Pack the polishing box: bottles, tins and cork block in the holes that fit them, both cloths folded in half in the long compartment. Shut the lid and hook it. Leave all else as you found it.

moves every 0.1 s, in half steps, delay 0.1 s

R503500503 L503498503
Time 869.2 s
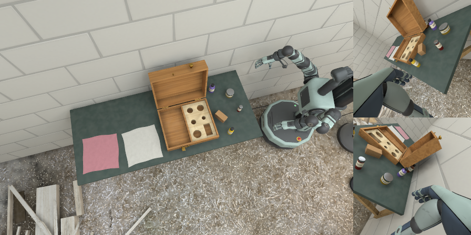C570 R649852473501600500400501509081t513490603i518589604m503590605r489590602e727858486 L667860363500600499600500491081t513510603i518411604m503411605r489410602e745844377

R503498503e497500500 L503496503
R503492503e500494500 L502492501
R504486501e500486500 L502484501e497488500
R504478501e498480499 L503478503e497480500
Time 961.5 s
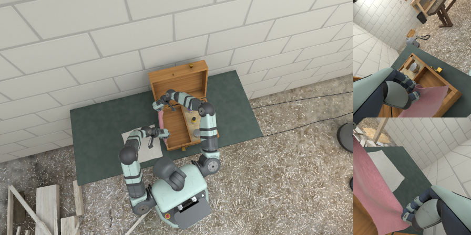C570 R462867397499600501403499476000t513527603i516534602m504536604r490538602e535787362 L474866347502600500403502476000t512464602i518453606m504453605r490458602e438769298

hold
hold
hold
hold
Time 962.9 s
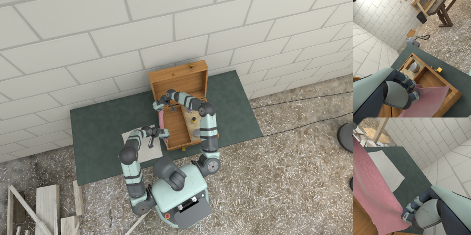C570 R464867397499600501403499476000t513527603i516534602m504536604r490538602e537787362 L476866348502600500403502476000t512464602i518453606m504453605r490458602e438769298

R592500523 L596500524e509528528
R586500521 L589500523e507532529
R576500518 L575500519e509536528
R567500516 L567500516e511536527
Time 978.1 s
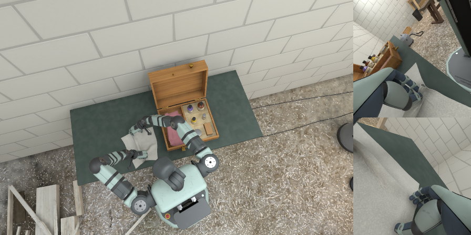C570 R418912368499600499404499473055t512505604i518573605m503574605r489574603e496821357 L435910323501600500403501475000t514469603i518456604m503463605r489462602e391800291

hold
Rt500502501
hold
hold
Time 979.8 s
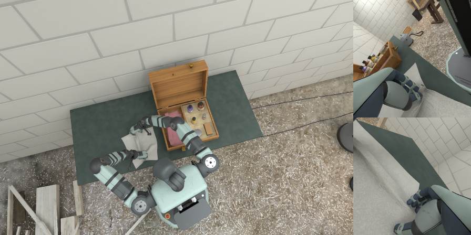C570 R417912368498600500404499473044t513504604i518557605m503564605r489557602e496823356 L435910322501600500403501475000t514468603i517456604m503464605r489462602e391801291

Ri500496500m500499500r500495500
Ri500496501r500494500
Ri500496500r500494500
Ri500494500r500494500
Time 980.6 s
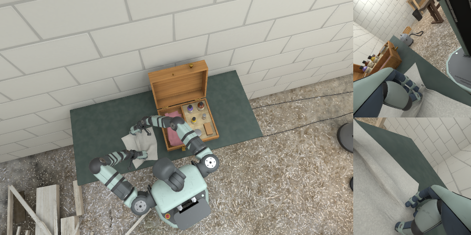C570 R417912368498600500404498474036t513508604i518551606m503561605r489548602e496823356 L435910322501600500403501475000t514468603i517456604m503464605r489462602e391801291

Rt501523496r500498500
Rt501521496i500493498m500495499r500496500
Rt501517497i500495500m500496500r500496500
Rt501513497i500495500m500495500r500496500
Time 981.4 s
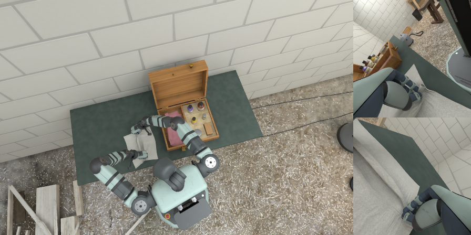C570 R418913368499600500404499474001t512527602i517535603m503547603r489541603e496823356 L435910323501600500403501475000t514468603i517456604m503464605r489462602e391801291

Rt502515496m500496500
Rm500496499
Rt502516495m500496499
R501500496t502515495i499495497 L500494503t500490496i500508497m501504498
R502488494t502513496i499496498m500498500 L499482504t500492497i500507497m501503498
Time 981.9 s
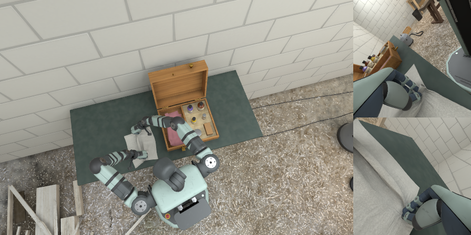C570 R418913368499600500404499474000t512528603i517534602m503543603r489538602e496823356 L435910323501600500403501475000t514468603i517456604m503464605r489462602e391801291

R502470494t503511497 L500468503t500493497i500506497
R504452498t503509497i500495497 L503454500t500493498i500505498
R504446498i501494497 L505448497t500494498
R505448497t503508498 L504448498
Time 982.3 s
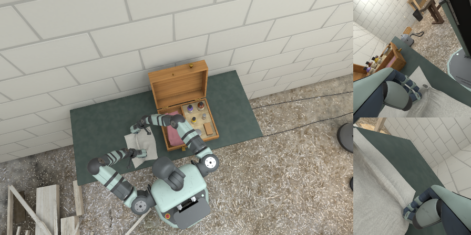C570 R418906368499600500404499474000t511530603i515537603m503542603r489538602e497817357 L435903323501600500403501474000t514468603i517456604m503464605r489462602e392796289

R504460498t503507498i501494498 L501462498t500495498m501502499
L501482498
R501496498 Li500504498
Ri498495498
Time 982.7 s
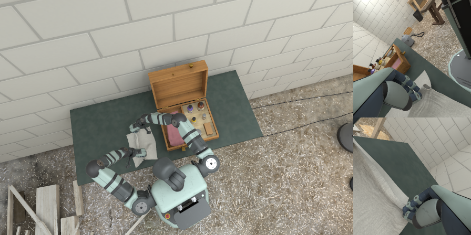C570 R418900368499600500404499474000t512531603i519536603m503542604r489538602e498811357 L435897323501600500403501474000t514468603i517457604m503463605r489462602e392789286

hold
hold
hold
hold
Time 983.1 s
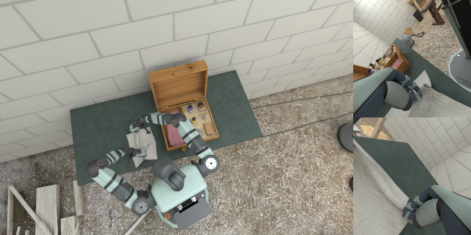C570 R418900367499600500404499474000t511531603i517536603m503542603r489538602e498811357 L435897323501600500403501475000t514468603i518456604m503463605r489462602e393789286

Lt499496499
hold
hold
L504498498
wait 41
R503468500 L503468500e497484482
R502434501 L503436497e502460466
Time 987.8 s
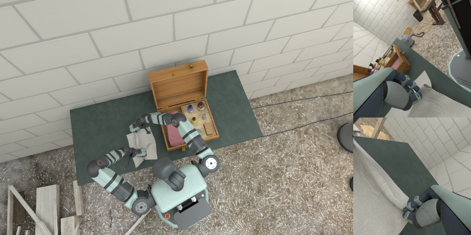C570 R418900367499600500404499474000t511531603i517536603m503542603r489538602e498811357 L435896323501600500403501475000t514468603i518456604m503463605r489462602e393789286

R503410500 L504412495
R505404497e521448499 L507404495
R513402506e528448500 L516400503
R529408516e534448499 L528408510500502500500
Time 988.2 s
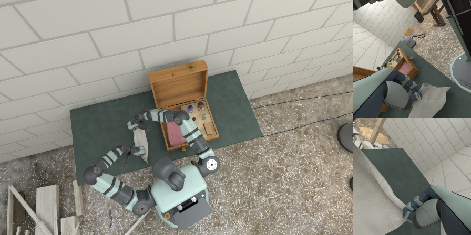C570 R418881368499600500404499474000t511531603i517536603m503542603r489538602e502800357 L435878323501600500403501474000t514468603i518456604m503463605r489462602e394778276

R554432531499502502500 L552434524
R580458542 L573460536500504500500
R593482550500504500500 L587480545
R598494551500504500500 L592492549500504500500
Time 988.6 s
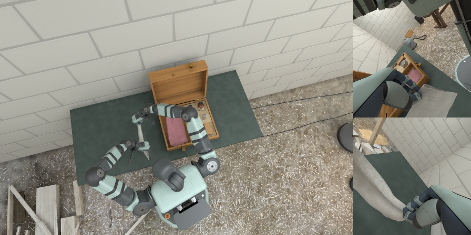C570 R430868375498600500403498475000t511531603i517536603m503542603r489538602e513789358 L447866328501600500403501477000t514468603i518456604m503463605r489462602e400770275

R597500548498504499500 L591498546500504500500
R596500547498504499500 L590500545500504500500
R596500547500504500500 L590500545501504498500
R596498547500504500500 L589498546501504498500
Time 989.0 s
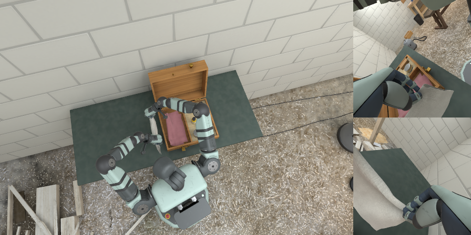C570 R451868386498600499402498478000t511531603i517536603m503542603r489538602e528786361 L466865339501600500402501479000t514468603i518456604m503463605r489462602e411771288

R596500547500504500500 L589498546
R594500546500504500500 L589498546500504500500
R593498544 L587500542
R590498542501502498500e553510502 L584498540503504500500
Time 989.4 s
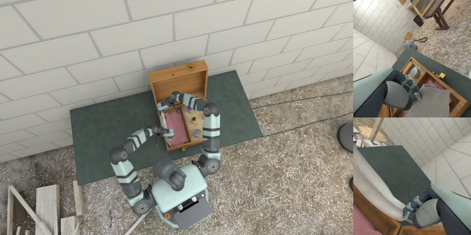C570 R471869396498600499402498481000t511531603i517536603m503542603r489538602e542786362 L485865349501600499402501482000t514468603i518456604m503463605r489462602e423775299

R582500533501502498500 L576498531
R572498525 L569498523
R567500519 L566500517
R564504516 L564504516
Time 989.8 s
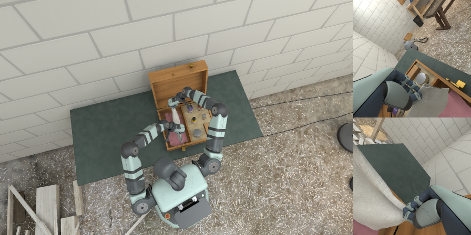C570 R489869404498600500402498482000t511531603i517536603m503542603r489538602e553787361 L502866356501600500401501484000t514468603i518456604m503463605r489462602e435779306

R552522512 L552524512
R535542508 L535542508e524546527
R517556504 L515556504e503554528
R503560500 L503560500e494554526
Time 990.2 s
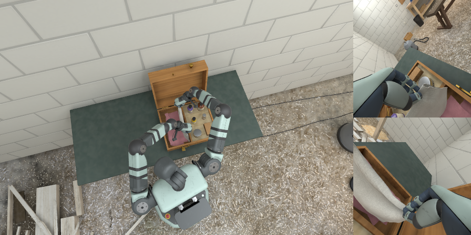C570 R499875407498600500402498482000t511531603i517536603m503542603r489538602e558790361 L512872358501600500401501484000t514468603i518456604m503463605r489462602e444786311

R489558494 L489560494500500500500e485552521
R479556491 L479558491e482546516
R469548488 L469550488e477534510
R460542486500502500500 L460544486
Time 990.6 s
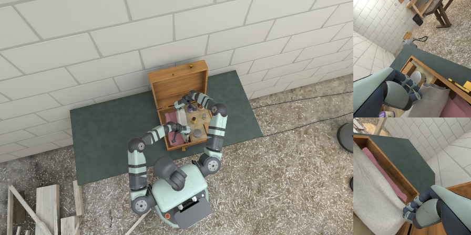C570 R496888406499600499402498482000t511531603i517536603m503542603r489538602e555797365 L509885358501600500401501484000t514468603i518456604m503463605r489462602e441796315

R453540485 L453542485
R453540485 L450540485
R453540485 L451540484
R453538485 L453540485
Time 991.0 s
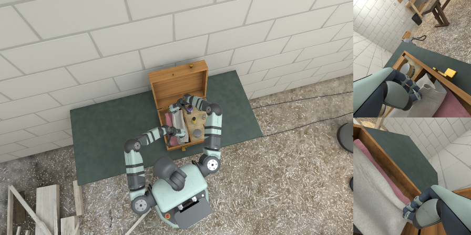C570 R487897404499600499402499483000t511531603i517536603m503542603r489538602e548803368 L500894355501600500401501484000t514468603i518456604m503463605r489462602e435800316

R454538486 L453542485
R456538485 L456540485
R460536486 L460536486
R466528488 L466528488
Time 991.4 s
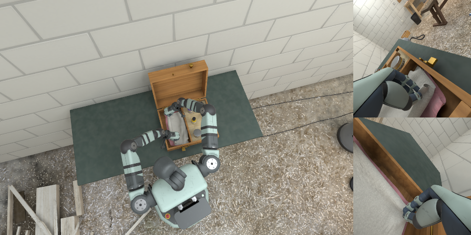C570 R477906401499600499402498483000t511531603i517536603m503542603r489538602e540809370 L490903353501600500401501484000t514468603i518456604m503463605r489462602e429804316

R481516492 L478516492
hold
R500498497
hold
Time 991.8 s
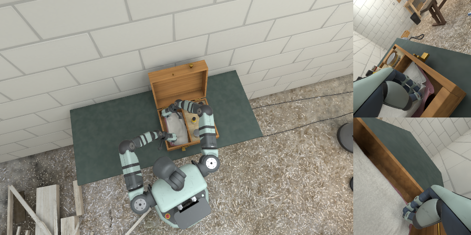C570 R474909400498600499402498483000t511531603i517536603m503542603r489538602e537813370 L487906352501600500401501484000t514468603i518456604m503463605r489462602e426806315

hold
hold
R498498496 L497498497
R495498496 L495498496
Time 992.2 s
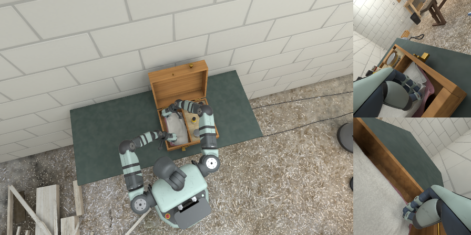C570 R474909400498600499402498483000t511531603i517536603m503542603r489538602e536813370 L487906352501600500401501484000t514468603i518456604m503463605r489462602e426806315

hold
hold
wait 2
Rt503506498i500497498r500501500 Li499504499m500501499r500499500
R500496497t502502500i501504501m500504501r500506501 L498496499t499500500i500499500m500495500r500493500
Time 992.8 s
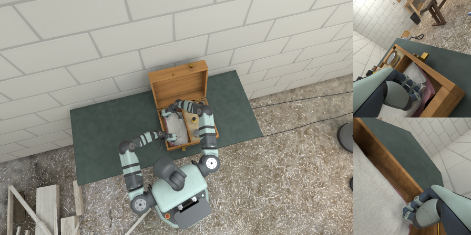C570 R473909400498600499402498483000t511531603i517536603m503542603r489538602e536813370 L486906352501600500401501484000t514468603i518456604m503463605r489462602e426806315

Rt502496501i501513502m500510502r499514502 Lt498505501i500492501m500488501r499488500
R500496497t502493501i501514502m500511501r499514500 L500496497t498508502i500490501m500485502r500488500
R501496496i500514501m500508501r501508499 L500496497i500491501m500489500r501493499
R498492496t500496501i499511500r501505499 L498492496m500493499r501493500
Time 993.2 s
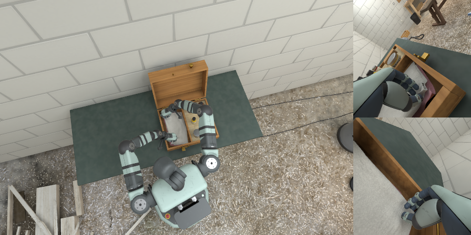C570 R473908400498600499402498483011t513526604i518548605m503552605r488551603e536813370 L486905352501600500401501484012t513474604i518448605m503450606r489450602e426806315

R487478494i499509500r501503500 L487478494r500495500
R475460490 L476462491m500498500
R479430491i500500501 L478440495501498498500
R495404493502500501500t500503500i500499500m500499500r500498500 L486426501503496497500t500496500i500503500m500501501r500502500
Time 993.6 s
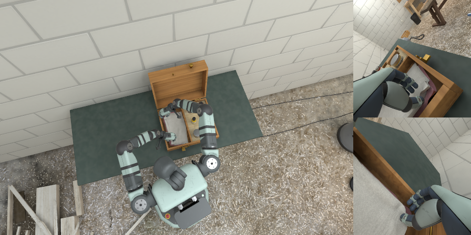C570 R470903399498600499402498483020t513524605i517558605m503553605r490555602e536809370 L483900351501600500401501483018t512476605i518445606m503446605r490445602e424802314

R518394500502504504500t500506500i500495500m500495500r500495500e544434484 L482422516506490492500t500493500i500506500m500505500r500505500
R541400507502508507500i500494500r500495500e565446483 L474430528510484488500t500493500i500506500e454478471
R567418519504512514500t500505500m500495500r500495500 L466438542514478483500t500494500i500506500m500506500r500505500
R588440525505516519500t500505500i500494500m500495500r500495500 L460444550518474481500t500494500i500506500m500505500r500505500
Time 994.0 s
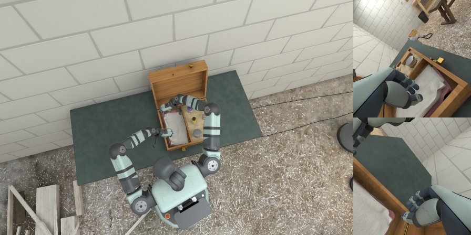C570 R475882401494600502401494487010t513529605i517553606m503549605r490550602e544796366 L479884356508600506404509475007t512470605i518451606m503450605r490449602e417793308

R600456529505520522500t500505500i500494500m500495500r500495500 L454448553519472480500t500494500i500507500m500505500r500505500
R604462528507522523500t500505500i500494500m500494500r500495500 L456450552519472480500m500506499r500505500
R605466529507522523500t500505500i500493500r500496500 L456450552519472480500t501490497i499507498m500504499r500505500
R604466528507520523500t500505498i500496498m500498499 L456450552519472480500t502487495i499508497m500504498r500503500
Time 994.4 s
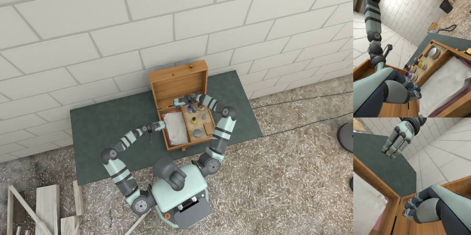C570 R496872407479597508402478501000t513534605i517546606m503543606r490544602e568794360 L470873369519596522413527459000t512465605i518457606m503457605r489456602e406793302

R604464528507520523500t501514495i500491497m501496498 L454450553518472478500t501493498i500504499m500501500
R604464528507522523500t501515494i499491497m501496498 L453452555518472478500t501497499i500503499
R604466528507522523500t501508497i499494498m500498499 L454452553519472480500
R603466529508522522500t501503500i500496499m500499500e567556449 L457452553519472480500t501498499i500502499e476530491
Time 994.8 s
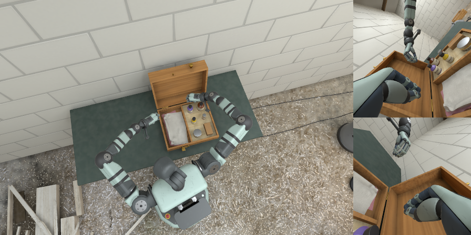C570 R518865414464592517409461514000t512538604i517544606m504542605r490542602e588800349 L461863381527588539429546447000t512464605i518457606m503457605r489458602e399796297

R598468528508520522500e551546454 L460454552519472480500
R594468527505520522500t500502499i500497499e523508472 L460458552518474481500t501497498
R597466527505520522500t500501499e503482487 L463458558518476481500t501495499i499504499
R601466525507520523500m500499499e500494497 L464460563518474481500t501494499
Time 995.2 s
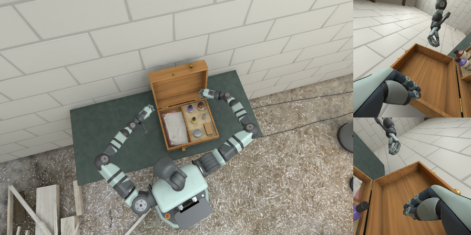C570 R539858422452583528420446525000t512537605i518544606m504542606r490542602e599808340 L453853394530578555448562442000t512464604i518457606m503458605r489458602e395802296

R596466534508522525500t500503499e505526504 L470464568517476483500
R585464548508524525500t500504498i500497499e506550505 L477468569514478486500t501497499i500503499
R556472545505518519500e502552504 L486478553509484489500t501498499i500502500
R523482529503512513500t500505499 L493488528505492494500t501498499
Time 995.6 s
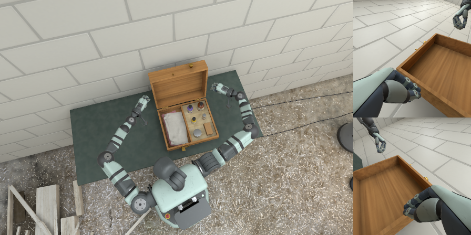C570 R558851431444572541435432534000t512536604i518544606m503541605r490542602e599811339 L447846409529567568466573442000t512464605i518457606m503457605r489458602e398808300

R503488515502508507500t500505499 L494494511505496497500
R496488512503504505500 L494494508t501496498i500503499
R500488510503504505500t500503499 L495492509503496497500t501495499i499504499
R507488511502506504500 L498494512t501495499
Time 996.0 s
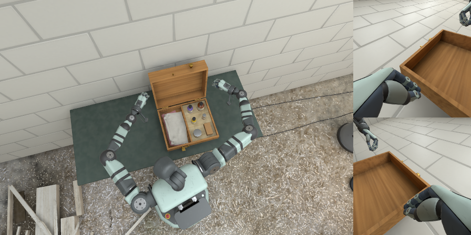C570 R558849437442569544441427535000t512537604i518544606m503542605r490542602e600818340 L446844413528565571469576443000t512464604i518457606m503458605r489458602e400810303

R504486514502506504500 L500496510503496497500
R501488514502506504500 L497496510t501498499i500502499
R499488514502506504500 L494494511503496497500
R497486513503504505500 L494494511
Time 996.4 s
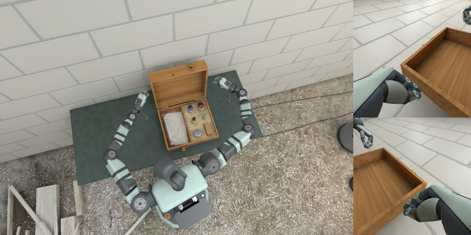C570 R560847441442566547445425537000t512537605i518544606m503542605r490542602e599820342 L446843416528564572472577443000t511465605i518458605m503458605r489458602e402812304

R493486518502504507500 L496492515504496498500
R485484534502508510500 L497490526505494497500t501496499
R478482549504510511500 L495490535505492494500
R477484551504510511500 L493490538505492494500
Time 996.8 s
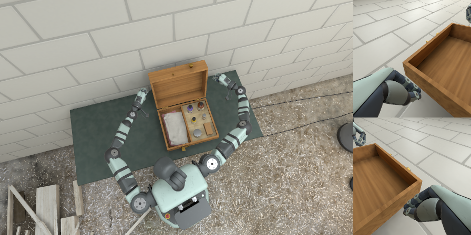C570 R558844448441562551451422538000t512537605i518544606m503542605r490542602e593821348 L445842422527561575476579444000t511466605i518459605m503458605r489458602e405814307

R477488544502510510500 L492490535505492494500
R483490527502508507500 L494490523504494495500
R494492508 L498494506504496498500
hold
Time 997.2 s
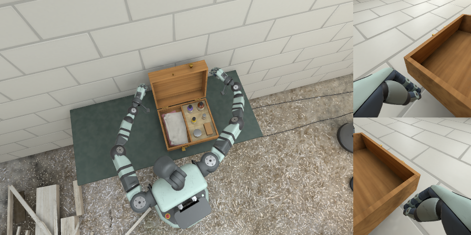C570 R554843457440558556458418540000t512537605i518544606m503542605r490542602e584826356 L444841429525558577482581445000t511466605i518459605m503458605r489458602e411818311

Li501499500
R495496493
Lt501497499
Lt501498499
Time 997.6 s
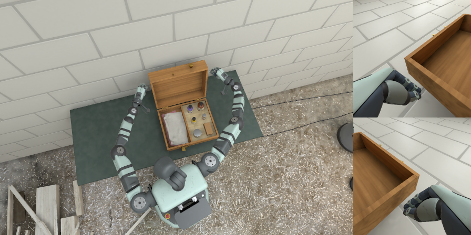C570 R554842457440557556458418540000t512537605i518544606m503542605r490542602e584826356 L444840429525557578482582446000t511465605i518459605m503458605r489458602e411818311

Li500498500
Lt501497499i500499500
R498494490 L501496493
R496494489 Lt501496499
hold
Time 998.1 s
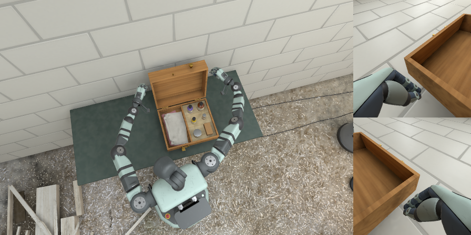C570 R554842457440557556458418540000t512537605i518544606m503542605r490542602e584826356 L444840429525557578482582446000t511466605i518459605m503458605r489458602e411818311

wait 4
R498496493
Lt500497499
hold
Rt501504499
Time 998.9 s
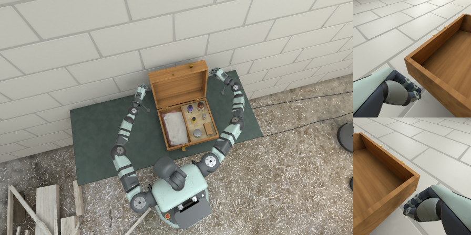C570 R554842457440557556458418540000t512536605i518544606m503542605r490542602e585825355 L444840429525557578482582446000t511465604i518459605m503458605r489458602e411818311

hold
hold
Rt500503499
hold
hold
hold
hold
hold
Lt501496499
hold
hold
Lt501497499
hold
hold
hold
Lt501496499
hold
hold
Lt501497499
hold
hold
Lt501496499
hold
hold
Lt501497499
hold
hold
Ri500498499
Lt501496499
hold
Ri499497499
hold
Lt501497499
hold
hold
hold
hold
Lt501496499
hold
hold
Lt501497499
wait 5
Ri500497499 Lt501496499i499501500
R494496495 L503498497
R478496498 L515498504
R464496499 L525498510t501496499i500503499
R464496497 L528498510
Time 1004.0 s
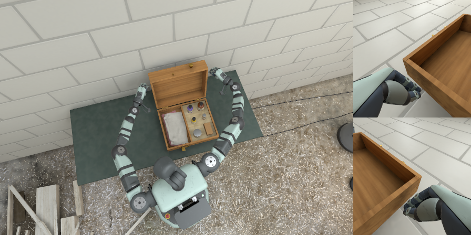C570 R551842457440557556458418539000t512537605i518544606m503542605r490542602e585825356 L446840430525557578482582446000t512464604i518457606m503458605r489458602e412818311

R471496492 L525498505
R482496490
Li500500499
Rt501504498 L512500494i500499500
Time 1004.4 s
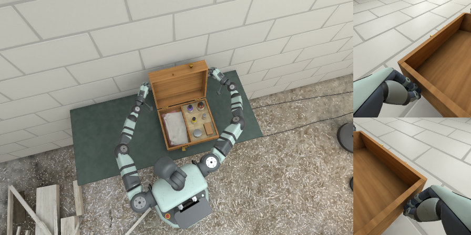C570 R548842458441557557459418540000t512536605i518543605m503542605r490542602e585822355 L449840431524557579483582446000t511465605i518460605m503458605r489458602e416819313

R488498490 Lt501495498
hold
R487496487 L512500492
R489494476 L518496481
R490490461 L524492468i501499500
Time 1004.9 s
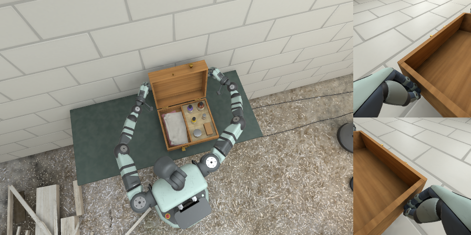C570 R548842457441557557459418540000t512536604i518542605m503541605r490542602e586821355 L449840431524557579483582446000t510465604i518460605m503458605r489458602e416819313

R495486442 L530490447t501496498
R501486429t500504498i501500500 L534490432e462476477
R506492417499498502500 L539492421i501499501e459476472
R505498409499496502500 L541498415e461474468
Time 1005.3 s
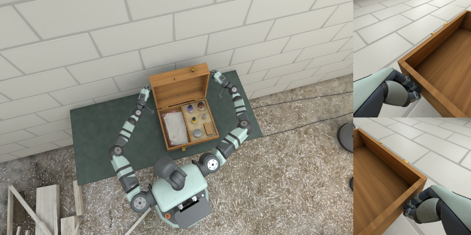C570 R550840449441557557459418540000t512535604i517542605m503541605r490542602e596819345 L451838423523557579483582446000t510465604i518460604m503458605r489458602e408813309

R505504401 L542506408e462478467
R506512397t500504499 L543514406e467486471
R506520397 L543524406i501497501e473496476
R505528401i501502501 L540532406i501495501e475504480
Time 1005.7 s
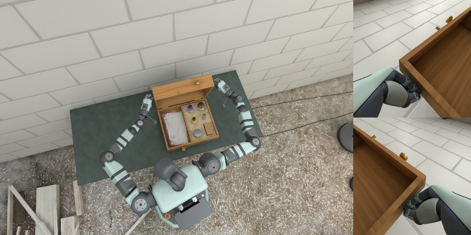C570 R555839430441556558460417540000t511535604i517541605m503541605r490542602e607832325 L456837404523557579483582446000t510466604i518463604m503458605r489458602e398807300

R506536404t501504498m500499500e513540415 L539538411t502495499i502494502e479514485
R505544409498496499500t501504498e507536415 L537544414
R503550410e503528417 L537550417
R503556414e497522421 L534556420t501495498
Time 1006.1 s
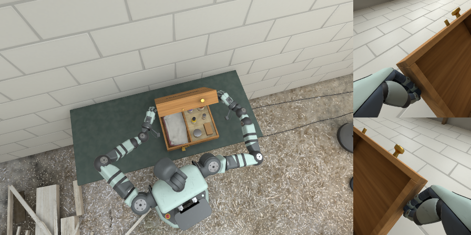C570 R560845411441556558460417540000t511533604i517539604m503541605r490542602e611841306 L461843385524557579483582446000t509467604i518464602m503458605r489458602e393810296

R503562420t501505498i502506502e494518425 L532562426t501496498
R502568424t501505498e491516431 L531566430
R501574429t501505498e490514440 L529572436i503491504
R499576435 L526574439i503490504
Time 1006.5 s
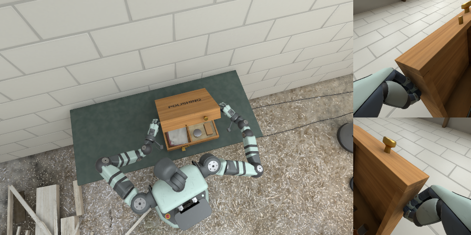C570 R564857395441557557459418540000t510532604i517537603m503541605r490542602e609845289 L466855369524557578483582445000t508467604i517467601m503458605r489458602e392822296

R497576443i502508503e493496464 L523576446e515602491
R495574449t501505498e501484480 L522574454e511606473
R494572457e504482495 L520570460t502496499i504488505e509602461
R493568461e506488505 L518566465e512584463
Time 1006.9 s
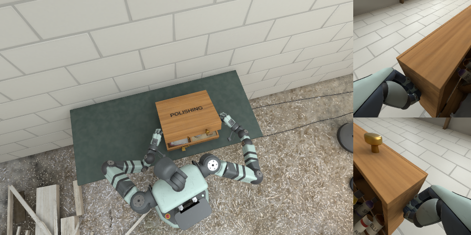C570 R567873384441557557459418540000t509532603i517535602m503541605r490542602e608844281 L469871358524558578483582445000t508467603i517468600m503458605r489458602e393843292

R491560467t501505499i503510504e504496511 L516558471e514566470
R489554473500496500500e501502514 L516550477e511554473
R488546477t501504499 L515542481t501496499e514542480
R488540480i503511504 L513536484501502498500e514532489
